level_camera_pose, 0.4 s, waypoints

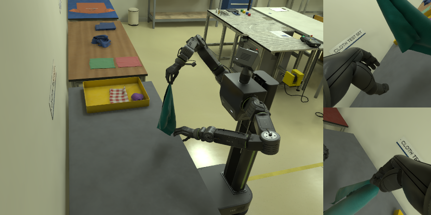R 108 769 1406, -10 99 -9, -74 -14 -66, 0, tips 12 40 102, 18 38 104, 4 43 106, -11 39 102, -23 40 92. L 172 1003 1189, -44 87 23, 77 50 -41, 46, tips 13 -10 104, 17 -68 105, 3 -68 105, -11 -69 102, -23 -71 92. Base. Camera 1236, 4 56 83, 100 -6 0
R527692601490599491426486434000t500500500i500500500m500500500r500500500l500500500 L543751547456587523577550459046t500500500i500500500m500500500r500500500l500500500 B500500500

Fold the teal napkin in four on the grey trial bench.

Rt506527482i497484491m500487493 L543751547456587523577550459045l500501500
